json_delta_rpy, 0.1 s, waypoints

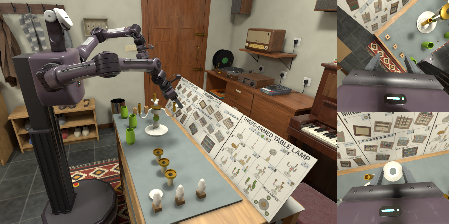R 698 -118 262, 59 4 -81, 8 -100 0, 53. L 530 362 370, 18 -11 -98, -53 -85 0, 70. Base. Camera 450 -1202 714, 15 90 -41, 99 -16 1

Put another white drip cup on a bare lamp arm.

{"right": {"position": {"x": -12.9, "y": 61.9, "z": 20.6}, "rotation": {"roll": -0.1, "pitch": 0.1, "yaw": 5.3}, "grip": 0.39}, "left": {"position": {"x": 0.3, "y": -0.4, "z": 0.6}}, "base": {"forward": 0.1, "left": 0.2, "turn_left": 0.0}}
